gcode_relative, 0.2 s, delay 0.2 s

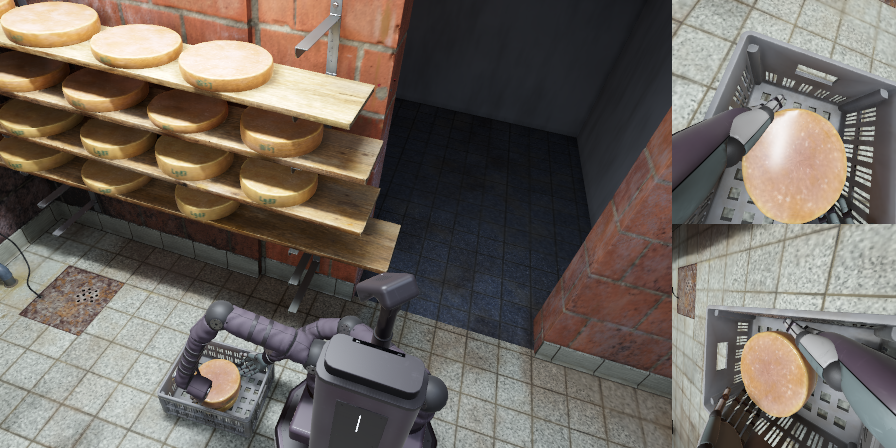R 110 562 176, -72 66 -22, 51 28 -81, 26, tips 61 118 83, 27 160 110, 2 159 127, -18 151 122, -41 136 96. L 52 633 150, 75 -18 -64, 41 -63 66, 22, tips 61 -118 83, 25 -150 119, 2 -160 126, -18 -162 111, -41 -136 96. Camera -741 -2 1966, 72 17 -68, 30 -95 8

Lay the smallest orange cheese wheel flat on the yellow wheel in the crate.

T1 G91 G1 X0.1 Y-1.2 Z19.3 A0.0 B0.0 C0.0 S22.9
T1 M100 (middle) 0.7 2.8 -2.5
T1 M100 (ring) 0.0 2.9 -3.8
T2 G91 G1 X-1.2 Y0.1 Z19.6 A0.0 B0.0 C0.0 S22.5
T2 M100 (index) 0.8 -2.0 -1.8
T2 M100 (middle) 1.1 -3.7 -2.5
